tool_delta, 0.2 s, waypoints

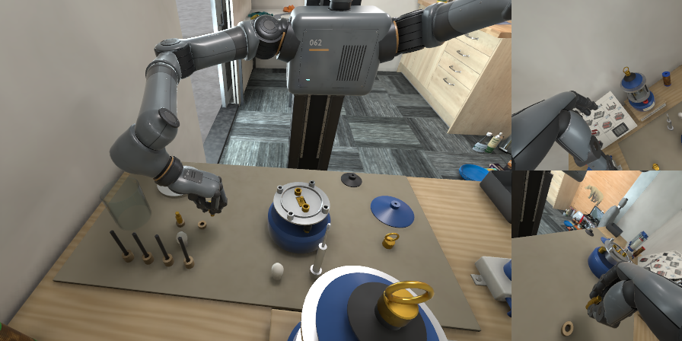R -118 469 400, 4 100 0, 100 -4 6, 5, tips 16 34 123, 25 59 125, 6 53 123, -13 42 57. L 322 61 316, 0 100 1, 8 -1 100, 96, tips 17 13 122, 29 -106 123, 6 -107 125, -18 -107 121. Base. Camera 562, -1 66 75, 100 2 0

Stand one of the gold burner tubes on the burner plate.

R491546479500500500495t501509498i499493498m500498499r500499501 L500500500
